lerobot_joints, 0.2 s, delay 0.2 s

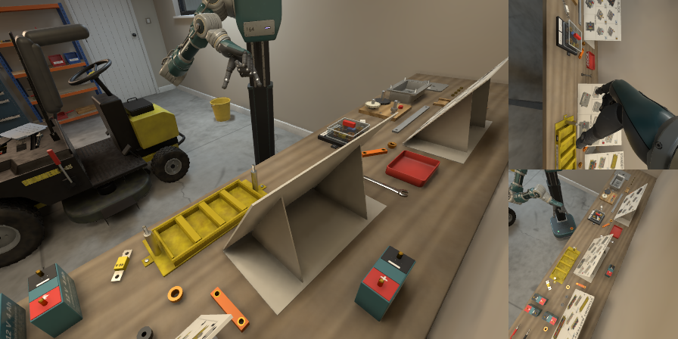R joints 36 36 -34 124 56 -74 -45, 501 -37 269, 57 0 -82, 0 100 0, 72, tips 15 -12 123, 15 106 124, 6 43 74, -10 40 66, -21 39 60. Torso joints 810. Base. Camera 1296 60 488, -81 -8 -58, -5 100 -8
{"j1.pos": 35.6, "j2.pos": 36.4, "j3.pos": -33.7, "j4.pos": 124.2, "j5.pos": 56.4, "j6.pos": -74.3, "j7.pos": -45.3, "grip.pos": 75, "thumb_x.pos": 15.1, "thumb_y.pos": -12.3, "thumb_z.pos": 123.0, "index_x.pos": 15.5, "index_y.pos": 105.5, "index_z.pos": 123.8, "middle_x.pos": 5.9, "middle_y.pos": 43.5, "middle_z.pos": 74.0, "ring_x.pos": -10.1, "ring_y.pos": 40.2, "ring_z.pos": 66.1, "little_x.pos": -21.1, "little_y.pos": 38.6, "little_z.pos": 59.9, "t1.pos": 810.0, "forward.pos": 0.0, "left.pos": 0.0, "turn_left.pos": 0.0}

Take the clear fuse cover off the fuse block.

{"j1.pos": 35.7, "j2.pos": 36.4, "j3.pos": -33.8, "j4.pos": 124.1, "j5.pos": 56.4, "j6.pos": -74.4, "j7.pos": -45.3, "grip.pos": 75, "thumb_x.pos": 14.9, "thumb_y.pos": -12.0, "thumb_z.pos": 123.1, "index_x.pos": 15.7, "index_y.pos": 105.6, "index_z.pos": 124.2, "middle_x.pos": 5.9, "middle_y.pos": 43.4, "middle_z.pos": 73.9, "ring_x.pos": -10.2, "ring_y.pos": 40.3, "ring_z.pos": 65.7, "little_x.pos": -20.8, "little_y.pos": 38.6, "little_z.pos": 59.9, "t1.pos": 810.0, "forward.pos": 0.0, "left.pos": 0.0, "turn_left.pos": 2.3}
